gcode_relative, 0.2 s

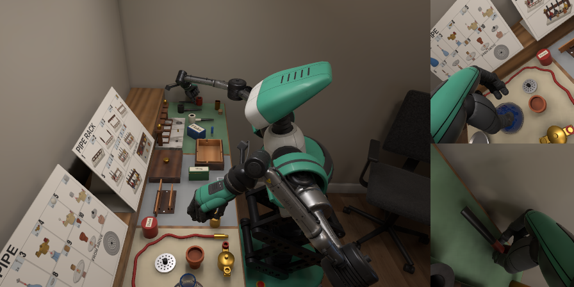R 433 -718 28, -44 10 -89, -1 -99 -11, 4, tips 15 32 124, 16 58 125, 6 44 65, -10 41 57, -22 41 53. L 374 360 262, 0 0 -100, -100 -1 0, 31, tips 15 -24 124, 23 -70 125, 6 -70 125, -10 -41 66, -21 -39 59. Base. Camera 403 859 867, -6 -80 -59, -100 4 5

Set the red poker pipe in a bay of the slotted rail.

T1 G91 G1 X1.2 Y9.9 Z18.1 A0.0 B0.0 C-0.3 S0.0
T1 M100 (middle) 0.1 0.1 -1.7
T1 M100 (little) -0.1 0.5 -1.2
